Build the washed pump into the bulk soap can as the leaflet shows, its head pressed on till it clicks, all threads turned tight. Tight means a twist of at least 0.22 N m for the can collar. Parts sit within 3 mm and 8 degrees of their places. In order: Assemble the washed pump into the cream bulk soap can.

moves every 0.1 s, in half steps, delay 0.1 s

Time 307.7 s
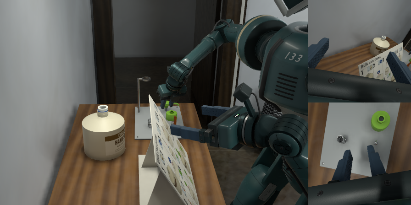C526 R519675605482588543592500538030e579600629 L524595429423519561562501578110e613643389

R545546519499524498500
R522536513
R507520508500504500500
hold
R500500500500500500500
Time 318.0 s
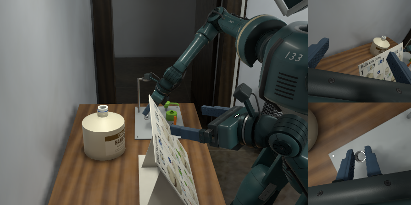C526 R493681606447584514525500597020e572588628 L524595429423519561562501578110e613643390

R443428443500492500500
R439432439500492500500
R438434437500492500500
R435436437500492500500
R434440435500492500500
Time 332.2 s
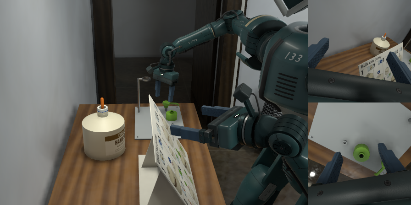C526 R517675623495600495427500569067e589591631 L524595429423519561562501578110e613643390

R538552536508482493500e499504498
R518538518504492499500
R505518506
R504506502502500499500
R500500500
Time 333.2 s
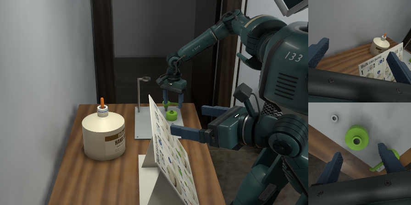C526 R526687631500600500418500558067e589591631 L524595429423519561562501578110e613643390

R493526482
R497532490e465492499
R499534496e465492496
R500536497
R500530500
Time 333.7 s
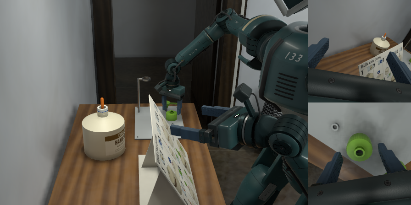C526 R525694628500600500418500558067e581590630 L524595429423519561562501578110e613643390

R500524500
R500514500
hold
hold
hold
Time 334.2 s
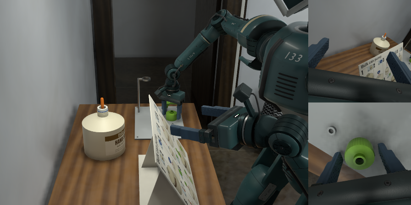C526 R525700628500600500418500558067e576590629 L524595429423519561562501578110e613643390

R500500500500500500460
R500500500500500500460
R500500500500500500460
R500500500500500500460
R500500500500500500490
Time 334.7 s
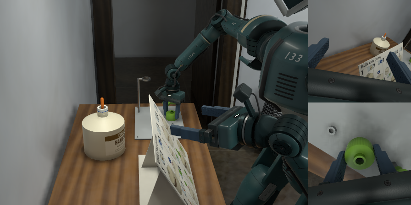C526 R525700628500600500418500558050e577590629 L524595429423519561562501578110e613643390

R500500500500500500490
R500500500500500500490
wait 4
R499484498
R496464493500498500500
R486444475500488500500
R476432457500478500500
R463428442500470500500
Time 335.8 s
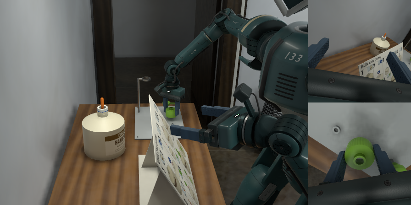C526 R524693626500600500416500555050e581589630 L524595429423519561562501578110e613643390

R455432436499466498500
R450436432499462498500
R446438433500462500500
R441442435500462500500
R438444434500464500500
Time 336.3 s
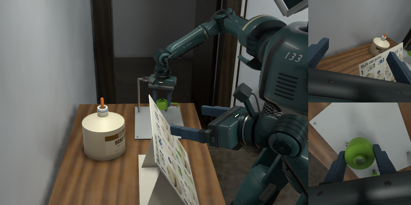C526 R512675609500600500404500526050e577589629 L524595429423519561562501578110e613643390

R435446437500464500500
R433444437500462500500
R431446441499462498500
R428448443500464500500
R423450444498464501500
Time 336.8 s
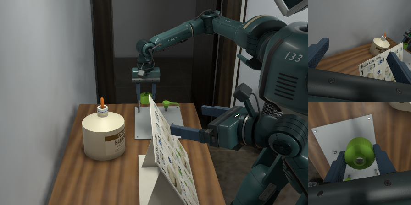C526 R495660593500600500400500492050e561589624 L524595429423519561562501578110e613643390

R420450447498464501500e427484452 Le500500500
R419452451500464500500e426480445
R416454454501462502500
R413458456501462502500
R411460461501464502500
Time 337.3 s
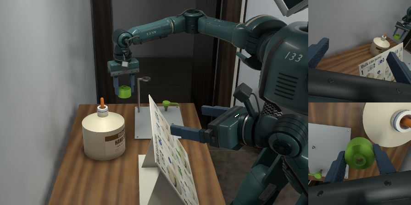C526 R471645578500600500410500456050e538585606 L524595429423519561562501578110e613643390

R413468466501466502500
R420476471500470503500
R442494481501480502500
R464508492501492502500
R484510500
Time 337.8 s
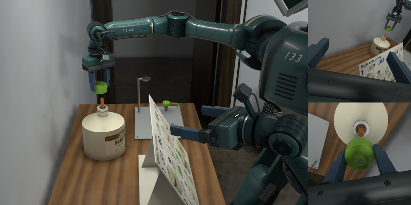C526 R453639571500600500424500436050e526584589 L524595429423519561562501578110e613643390

hold
R498500501500500500500
R500500500
hold
hold
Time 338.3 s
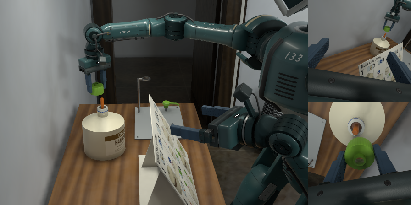C526 R451641571500600500424500435050e524585587 L524595429423519561562501578110e613643390

R512504487
R526510475498500501500
R528524474
R521538479
R512544487
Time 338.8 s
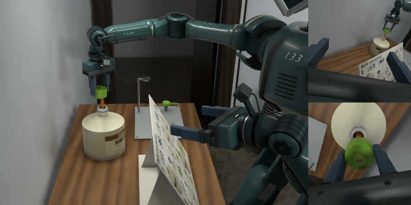C526 R455643567499600500424499435050e526585591 L524595429423519561562501578110e613643390

R505542496
R500538500
R500534500
R500528500
R500524500
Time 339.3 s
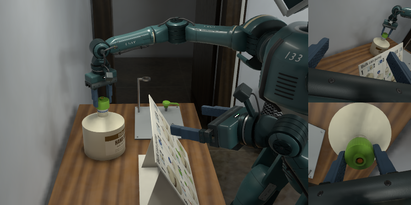C526 R456653565499600499424499435050e527590591 L524595429423519561562501578110e613643390

R500520500
R500516500
R502512499
hold
hold
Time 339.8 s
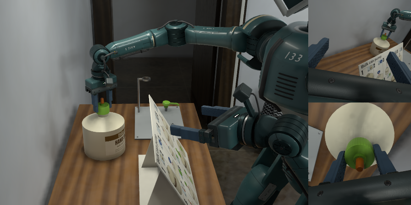C526 R456658565499600500424499435050e526592590 L524595429423519561562501578110e613643390

hold
R503504500500506500500
R502506499500520500500
R500506500500538500500
R500508500500554500500
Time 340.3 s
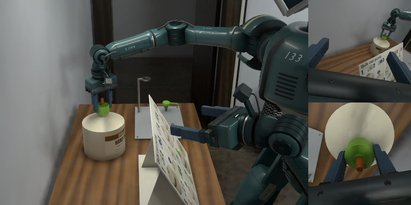C526 R456658565499600500420499440050e526592590 L524595429423519561562501578110e613643390

R501508502498570501500
R501508502498584501500
R503508500498594501500
R503508500498598501500
R503508500498598501500
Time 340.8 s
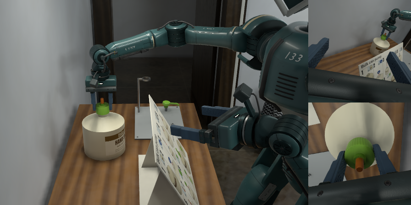C526 R456658565499600500400499501050e526592590 L524595429423519561562501578110e613643390

R503506500498598501500
R503506500500598500500
R503506500500598500500
R503506500500596500500
R503506500500596500500
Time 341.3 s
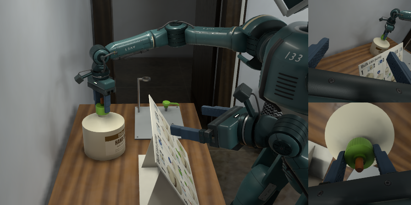C526 R456658565499600499445500583050e526592590 L524595429423519561562501578110e613643390

R503504500500598500500
R503504500500598500500
R503502500500596500500
R503502500500598500500
R504502499498598501500
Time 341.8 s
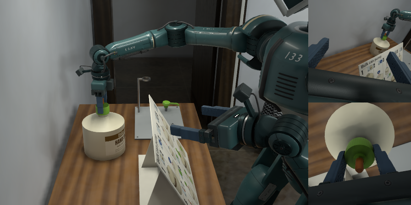C526 R456659565499600500520501598050e526593590 L524595429423519561562501578110e613643390

R504502499498598501500
R503502497499596498500
R503502497497596500500
R503504497497596500500
R503504497497598500500
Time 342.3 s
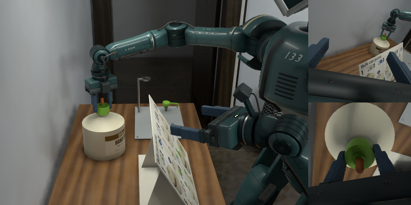C526 R456659565499600500588501547050e526593590 L524595429423519561562501578110e613643390

R503502497498598501500
R502504499498598501500
R502504499498598501500
R502504499498590501500
R502504499498580501500
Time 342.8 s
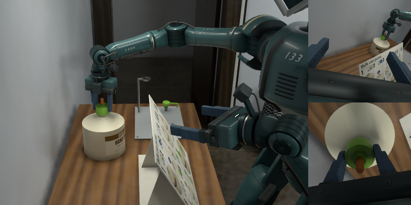C526 R456659565499600500592501462050e526593590 L524595429423519561562501578110e613643390

R502504499498558501500
R502504499498528501500
R502504499500508500500
hold
hold
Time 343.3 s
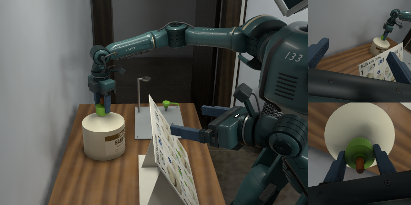C526 R456659565499600499569500428050e526593590 L524595429423519561562501578110e613643390

R500500500
hold
hold
hold
R500500500500500500512
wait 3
R500500500500490500500
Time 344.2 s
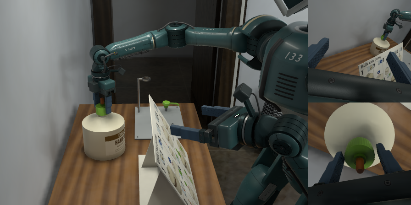C526 R456659565499600499569500428062e526593590 L524595429423519561562501578110e613643390

R500502500500464500500
R502504499500436500500
R502504499500412500500
R500500500500396500500
R500500500500390500500
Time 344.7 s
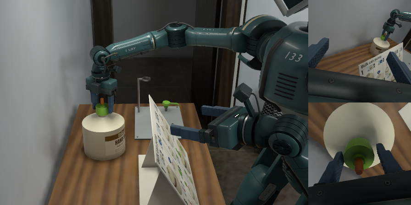C526 R456660565499600499596500471062e527594591 L524595429423519561562501578110e613643390

R500500500501390502500
R500500500501390502500
R498500501500390500500
R500500500500390500500
R500500500500390500500
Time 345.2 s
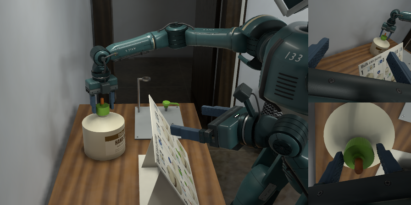C526 R456659565499600499582501558062e527594591 L524595429423519561562501578110e613643390

R500500500500390500500
R500500500500390500500
R500500500500390500500
R500500500500390500500
R500502500500388500500e499496498
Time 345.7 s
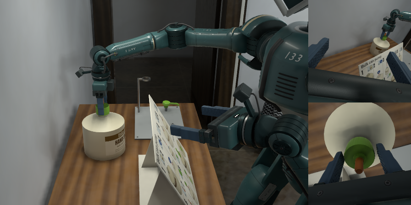C526 R456659565499600499495501600062e527595591 L524595429423519561562501578110e613643390

R500502500500388500500
R500500500500390500500
R500498500500390500500
R500500500498390501500
R500500500498390501500
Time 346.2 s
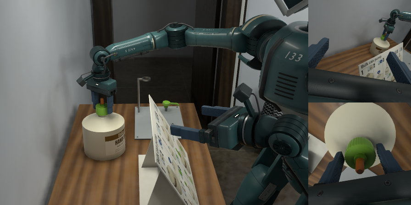C526 R456659565499600499413500548062e526594590 L524595429423519561562501578110e613643390

R500500500500390500500
R500500500501390502500
R500500500501390502500
R500500500500396500500
R500500500502412499500
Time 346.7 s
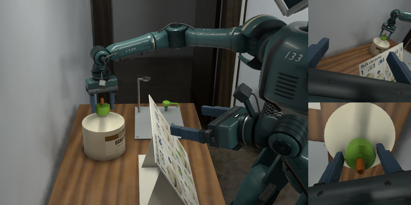C526 R456659565498600499412498452062e527595591 L524595429423519561562501578110e613643390

R500500500500436500500
R500500500500468500500
R500500500500490500500
hold
R500500500500500500460
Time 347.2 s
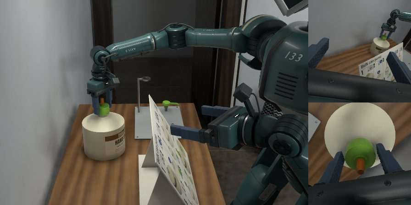C526 R456659565499600499445499417062e527595591 L524595429423519561562501578110e613643390

R500500500500502500460
R500500500500502500460
R500500500500500500460
R500500500500500500490
R500500500500500500490
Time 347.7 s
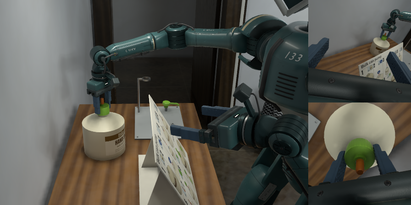C526 R456659565499600499445499417050e527595591 L524595429423519561562501578110e613643390

R500500500500500500490
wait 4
R500502500500510500500
R500504500500536500500
R500508500500562500500
R500510500500582500500
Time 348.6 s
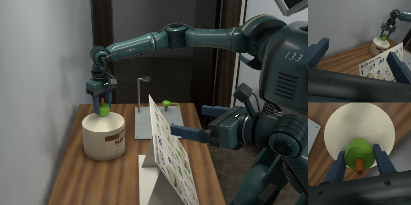C526 R456659565499600499431499428050e527595591 L524595429423519561562501578110e613643390

R500512500500592500500
R501512502500596500500
R501512502500596500500
R501510502500596500500
R501510502500598500500
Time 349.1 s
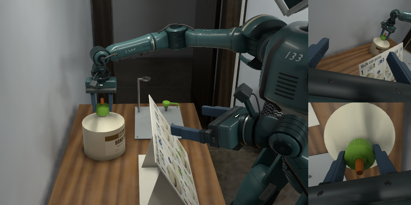C526 R456660565499600500400499502050e527595590 L524595429423519561562501578110e613643390

R501508502500598500500
R503508500500596500500
R503506500500596500500
R503506500498598501500
R503506500498598501500
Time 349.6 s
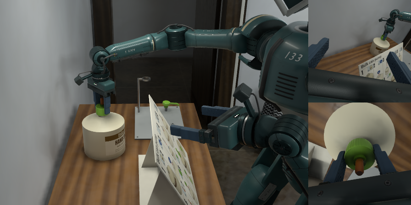C526 R456660565499600500438500578050e526596590 L524595429423519561562501578110e613643390

R503506500499596498500
R504506499499596498500
R504504499499596498500
R504504499499598498500
R504504499499598498500
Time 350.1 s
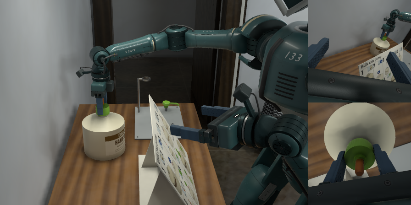C526 R456660565499600500530501596050e527596590 L524595429423519561562501578110e613643390

R504504499499596498500
R503504497497596500500
R503504497497596500500
R503504497497598500500
R503504497497598500500
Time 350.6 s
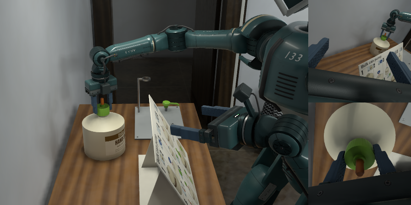C526 R456660566499600500592501538050e527597590 L524595429423519561562501578110e613643390

R503504497497596500500
R502504496498596501500
R502506496498596501500
R502506496498594501500
R502506496498586501500
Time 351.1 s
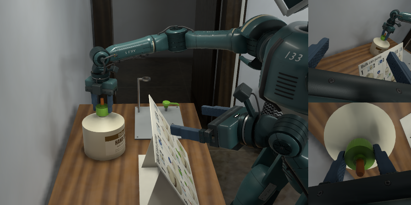C526 R456660566500600500589500454050e527598590 L524595429423519561562501578110e613643390

R500506497498572501500
R500506497498542501500
hold
hold
hold
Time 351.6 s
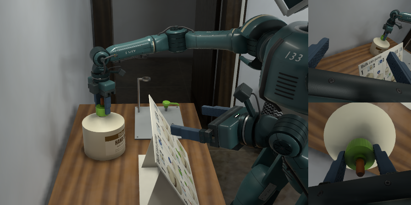C526 R456660566500600499569500427050e527598590 L524595429423519561562501578110e613643390

R500500500500500500500
hold
hold
hold
R500500500500500500512
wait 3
R500502500500490500500
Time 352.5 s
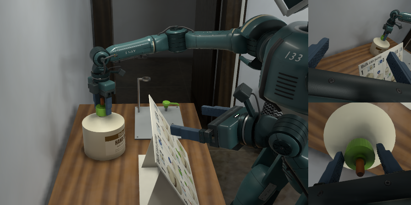C526 R456660566500600499569500427062e527598590 L524595429423519561562501578110e613643390

R499504498498464501500
R500506497498436501500
R502502499501412502500
R500500500501396502500
R500500500500390500500
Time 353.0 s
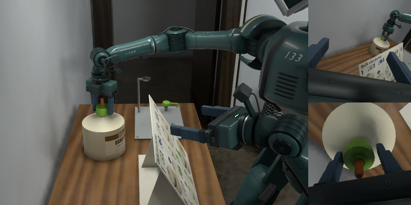C526 R456661565499600499596501471062e527598591 L524595429423519561562501578110e613643390

R500500500500390500500
R500500500500390500500
R500500500501390502500
R500500500501390502500
R500500500500390500500
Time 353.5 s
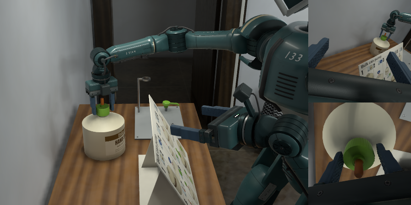C526 R456661565499600499582501557062e527598591 L524595429423519561562501578110e613643390

R500500500500390500500
R499500498500390500500
R498500501501390502500
R500500500501390502500
R501500502500390500500
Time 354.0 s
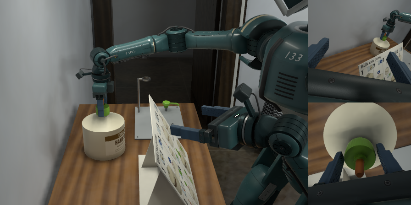C526 R456661565499600499486501599062e527598591 L524595429423519561562501578110e613643390

R500500500500390500500
R500500500500390500500
R500500500500390500500
R500500500500390500500
R500500500501390502500
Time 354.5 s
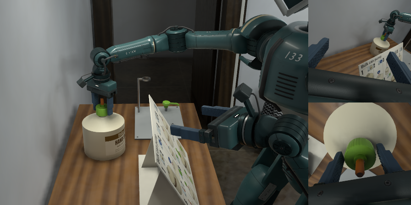C526 R456661565499600499409500541062e527598590 L524595429423519561562501578110e613643390

R500500500501390502500
R500500500500390500500
R500500500500390500500
R500500500500396500500e496492498
R500500500500412500500
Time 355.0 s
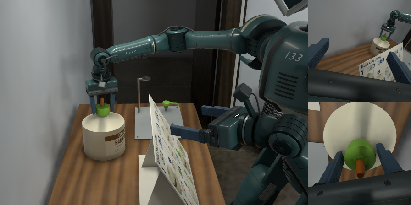C526 R456661565499600499411498454062e527598591 L524595429423519561562501578110e613643390

R499500498500436500500
R500500500500466500500
hold
hold
R500500500500502500460
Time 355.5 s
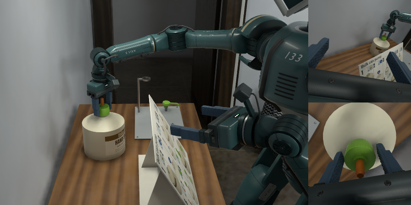C526 R456661565499600499444499417062e527597591 L524595429423519561562501578110e613643390

R500500500500502500460
R500500500500500500460
R500500500500500500460
R500500500500500500490
R500500500500500500490
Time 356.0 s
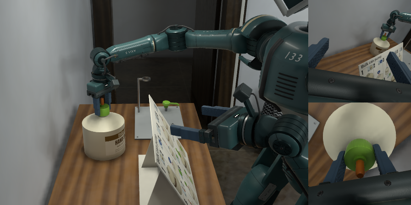C526 R456661565499600499443499418050e527597591 L524595429423519561562501578110e613643390

R500500500500500500490
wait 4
R500502500500510500500
R500508500500536500500
R500514500500562500500
R500520500500582500500
R500522500500592500500
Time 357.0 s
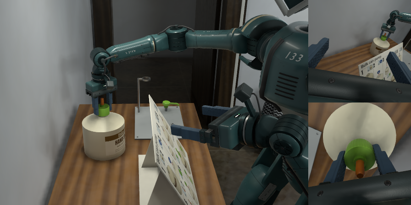C526 R456661565499600499421499439049e527597590 L524595429423519561562501578110e613643390

R501522502500596500500
R501520502500596500500
R501518502500598500500
R501518502499598498500
R503518500499596498500
